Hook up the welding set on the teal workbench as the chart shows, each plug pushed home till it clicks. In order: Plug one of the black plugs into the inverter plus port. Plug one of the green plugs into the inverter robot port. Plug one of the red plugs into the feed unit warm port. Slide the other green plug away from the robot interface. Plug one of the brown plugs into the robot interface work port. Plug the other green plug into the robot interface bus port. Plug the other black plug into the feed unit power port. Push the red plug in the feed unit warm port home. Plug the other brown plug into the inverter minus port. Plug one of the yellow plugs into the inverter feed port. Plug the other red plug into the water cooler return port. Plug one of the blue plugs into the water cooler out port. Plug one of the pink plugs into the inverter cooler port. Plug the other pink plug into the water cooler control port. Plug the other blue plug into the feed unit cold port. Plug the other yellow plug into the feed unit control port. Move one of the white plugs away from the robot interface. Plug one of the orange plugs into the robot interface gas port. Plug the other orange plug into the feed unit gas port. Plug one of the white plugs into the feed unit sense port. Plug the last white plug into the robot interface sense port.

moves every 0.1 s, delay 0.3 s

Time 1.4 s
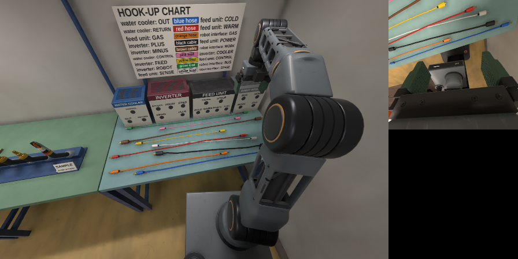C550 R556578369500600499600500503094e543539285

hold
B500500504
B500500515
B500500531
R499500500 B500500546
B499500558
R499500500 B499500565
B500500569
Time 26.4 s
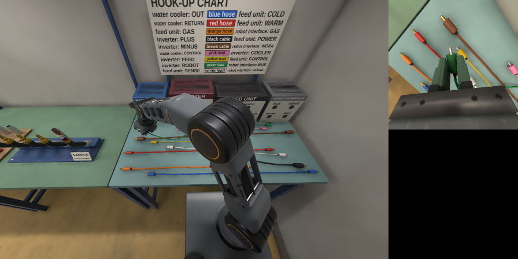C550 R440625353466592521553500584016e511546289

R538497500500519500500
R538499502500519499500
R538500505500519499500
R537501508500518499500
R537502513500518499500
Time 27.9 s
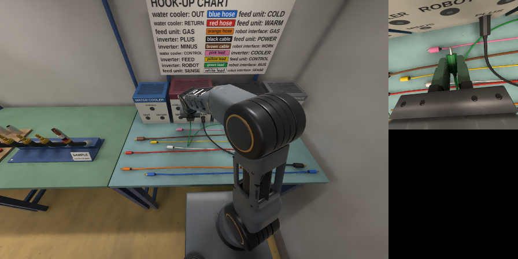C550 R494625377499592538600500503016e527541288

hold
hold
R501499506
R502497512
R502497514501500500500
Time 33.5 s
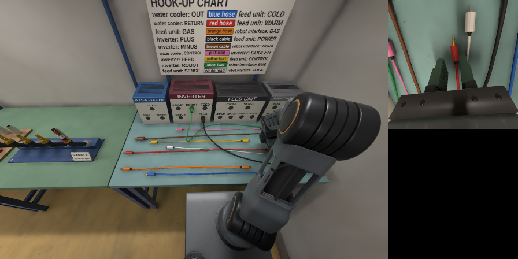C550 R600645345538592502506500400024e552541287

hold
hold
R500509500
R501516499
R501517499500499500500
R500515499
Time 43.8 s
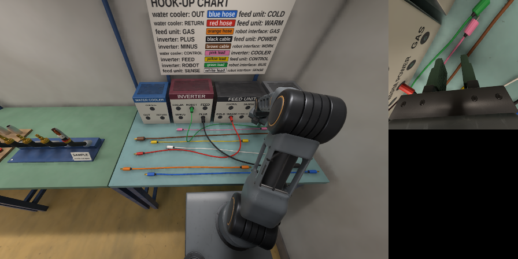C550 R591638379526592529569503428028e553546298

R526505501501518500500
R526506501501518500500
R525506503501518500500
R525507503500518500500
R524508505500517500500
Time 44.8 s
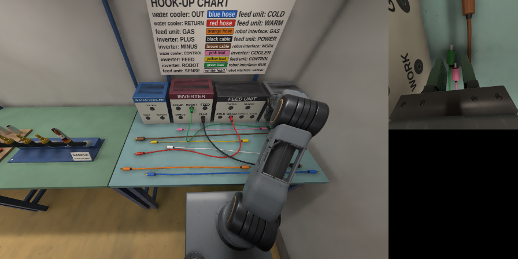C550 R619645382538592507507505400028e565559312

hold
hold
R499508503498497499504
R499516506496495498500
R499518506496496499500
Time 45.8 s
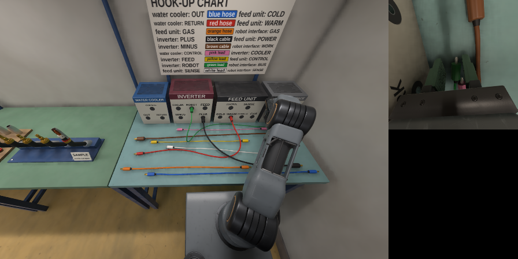C550 R622654385541591502505500400032e568567318

R492501500
hold
R499501500500500501468
R499501500
hold
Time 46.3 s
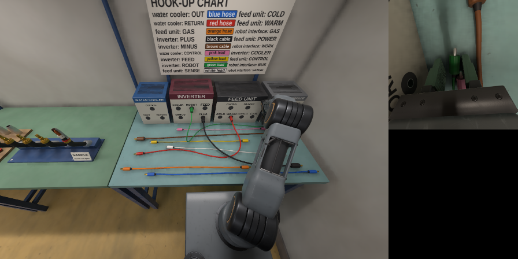C550 R618656385541591502505500400032e566566318

hold
hold
hold
R500499500
R501489498
R504477493
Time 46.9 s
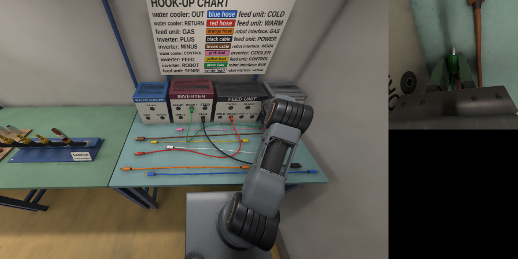C550 R618656385540591502505500400021e566566318

R513475479500496500500
R523481467500493501500
R529489459500490501500
R530496457500487501500
R530502457499484500500
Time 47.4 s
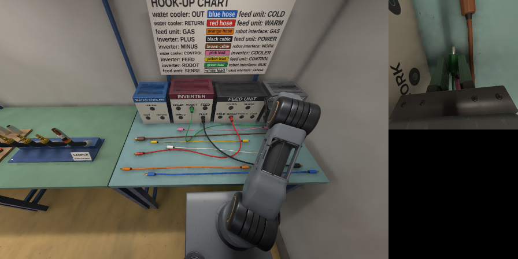C550 R620648381540591503507500400020e566561313

R529507460499484500500
R521514471500488500500
R512519483500492500500
R506521492
R502518497500498500500
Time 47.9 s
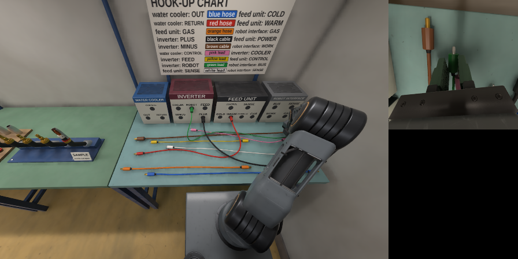C550 R636647358537592513532500405020e572553299

R500510500
hold
R500505500
hold
hold
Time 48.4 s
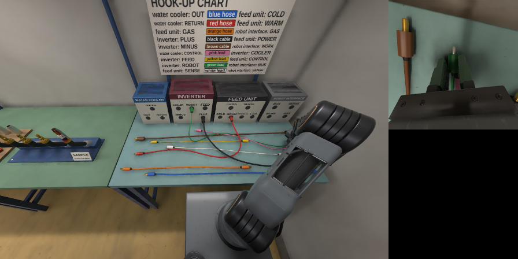C550 R640655354536592516540501408020e576555299

hold
hold
hold
hold
hold
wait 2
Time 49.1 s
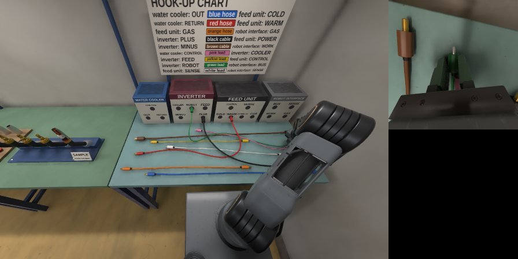C550 R640655354536592516540501408020e576555299

hold
hold
hold
hold
hold
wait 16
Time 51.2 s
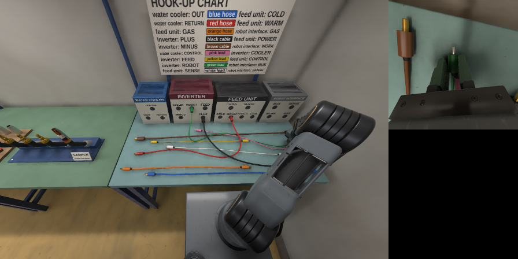C550 R640655354536592516540501408020e576555299

hold
hold
hold
hold
hold
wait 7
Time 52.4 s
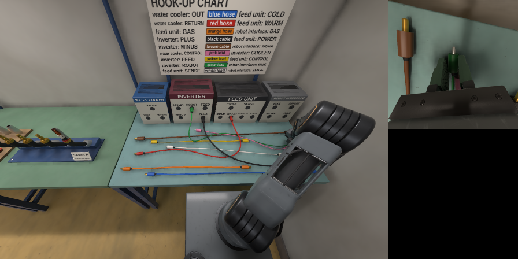C550 R640655354536592516540501408020e576555299

hold
hold
hold
hold
hold
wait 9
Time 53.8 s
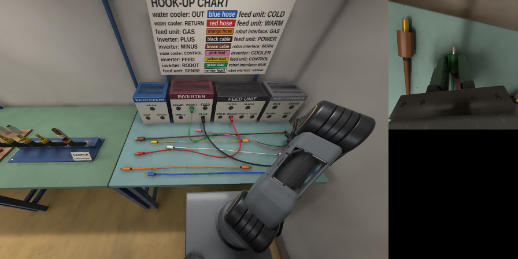C550 R640655354536592516540501408020e576555299

hold
hold
hold
hold
hold
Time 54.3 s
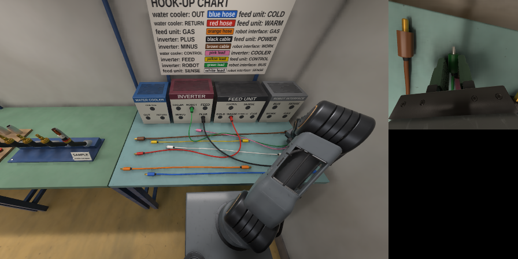C550 R640655354536592516540501408020e576555299

hold
hold
hold
hold
hold
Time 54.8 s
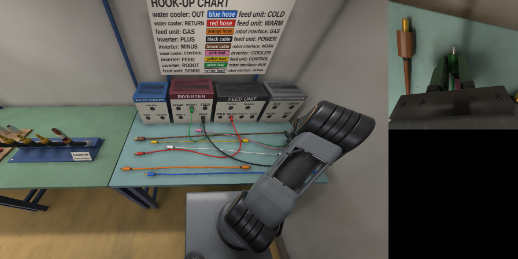C550 R640655354536592516540501408020e576555299

hold
hold
hold
hold
hold
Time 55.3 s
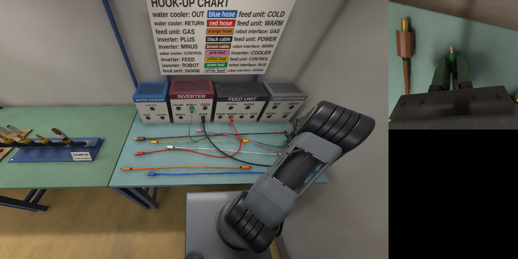C550 R640655354536592516540500408016e576555299

hold
R500503500499500500515
R500503500499500500513
R504503502
R508502503
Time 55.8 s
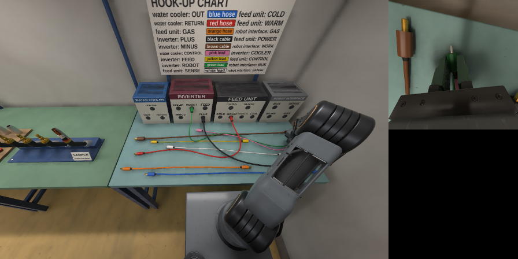C550 R640655354536592516540500408016e576555299

R510501504
R510501504
R507500504
hold
hold
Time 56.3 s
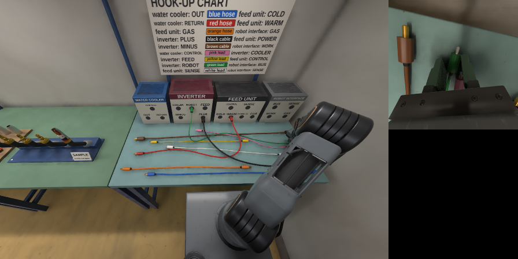C550 R642656354536592515540500408029e577556300

R500501500500500500490
R500501500500500500490
R500500500500500500490
R500500500500500500490
R500501500500500500490
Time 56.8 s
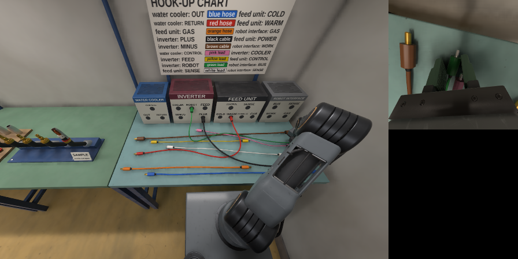C550 R644656355536592515540500408029e578557300

R500501500500500500490
R500501500500500500491
R500501500500500500492
R500501500500500500492
R500501500500500500492
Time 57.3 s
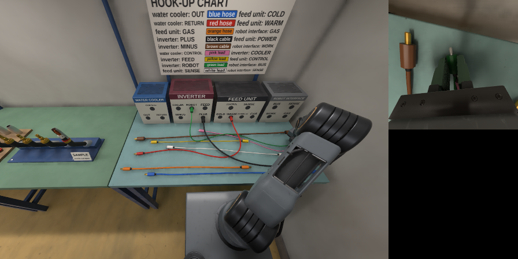C550 R644656355536592515540500408017e578557300

hold
hold
hold
hold
R500499500
